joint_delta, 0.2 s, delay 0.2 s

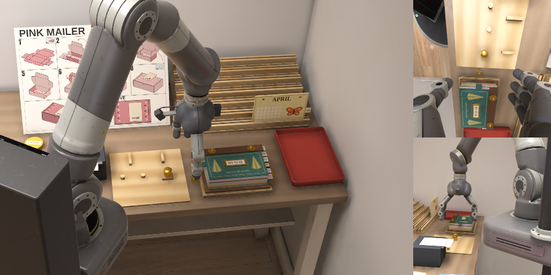R joints 25 19 12 123 -17 45 -54, 483 -102 105, 0 1 -100, 83 55 0, 127, tips 0 -76 176, 30 74 178, 0 74 178, -30 74 178. Torso joints 687. Base. Camera -728 -589 1363, 69 26 -68, 40 -91 6

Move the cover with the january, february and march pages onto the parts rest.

R518521493464496515469501t500500500i500500500m500500500r500500500
